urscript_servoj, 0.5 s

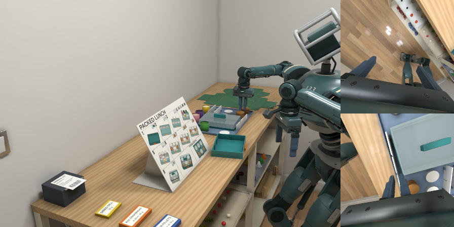R joints 94 109 -89 132 -89 94 -33, 253 -435 104, 0 -2 -100, 82 -57 1, 14. L joints 109 77 -84 122 -72 108 -132, 337 327 220, 0 0 -100, 0 -100 0, 110. Torso joints 382. Base. Camera 841 1389 751, -8 -94 -34, -99 10 -3
servoj([1.6340, 1.8994, -1.5619, 2.2960, -1.5587, 1.6408, -0.5713]) # right
rq_move(223) # right
servoj([1.9095, 1.3437, -1.4690, 2.1310, -1.2631, 1.8863, -2.3006]) # left
rq_move(0) # left
set_torso([0.382])
set_base([0.000, 0.000, 0.0000])

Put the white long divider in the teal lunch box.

servoj([1.6150, 1.8804, -1.6157, 2.3143, -1.6007, 1.5833, -0.5337]) # right
servoj([1.9122, 1.3421, -1.4671, 2.1286, -1.2600, 1.8901, -2.3002]) # left
set_torso([0.380])
